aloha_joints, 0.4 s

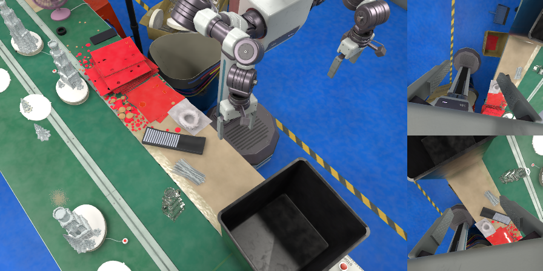R joints -1 134 6 107 -72 34 131, 391 -491 473, 15 -10 -98, -23 -97 7, 104. L joints 158 -9 -133 84 -36 72 -167, 442 -53 546, 0 0 -100, 0 -100 0, 104. Torso joints 762. Camera 772 -922 1436, -39 30 -87, 60 80 1
[2.753, -0.152, -2.316, 1.460, -0.621, 1.251, -2.916, 1.00, -0.012, 2.345, 0.107, 1.862, -1.259, 0.594, 2.285, 1.00, 0.762]

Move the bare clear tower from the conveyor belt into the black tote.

[2.753, -0.152, -2.318, 1.458, -0.620, 1.252, -2.918, 1.00, 0.216, 2.155, -0.163, 2.006, -1.214, 0.195, 2.477, 1.00, 0.762]
